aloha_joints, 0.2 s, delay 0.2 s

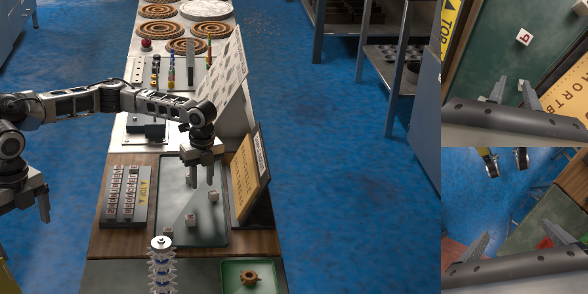R joints 112 14 -87 89 -68 98 -103, 404 -2 230, 0 0 -100, 0 100 0, 110. L joints 53 78 -46 75 82 -95 -34, 400 562 56, 0 -1 -100, 47 88 -1, 35. Torso joints 324. Base. Camera 1329 -547 1020, -53 68 -51, 78 62 2
[0.919, 1.369, -0.809, 1.309, 1.427, -1.655, -0.600, 0.32, 1.962, 0.245, -1.526, 1.552, -1.192, 1.712, -1.799, 1.00, 0.324, 0.000, 0.000, 0.000]

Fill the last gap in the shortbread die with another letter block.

[1.014, 1.227, -0.809, 1.103, 1.297, -1.689, -0.651, 0.32, 1.962, 0.244, -1.526, 1.551, -1.191, 1.713, -1.799, 1.00, 0.325, 0.000, 0.000, 0.000]
